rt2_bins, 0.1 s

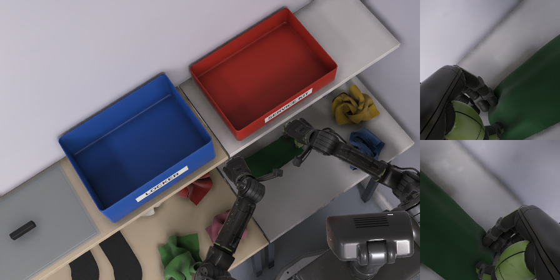R 515 -178 19, 11 1 -99, 99 13 11, 23, tips 15 28 124, 21 65 126, 4 66 126, -12 67 122, -28 69 110. L 521 34 17, 10 -1 -99, -98 14 -10, 23, tips 15 -28 124, 21 -66 125, 4 -66 125, -12 -66 122, -28 -68 110. Base. Camera -57 321 1932, 36 -13 -92, -55 -83 -10

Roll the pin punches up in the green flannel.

0 128 128 128 128 128 128 198 128 130 128 128 126 128 128 125 128 128 125 128 128 126 128 128 128 128 128 128 128 198 128 127 128 128 130 128 128 130 128 128 131 128 128 130 128 128 128 128
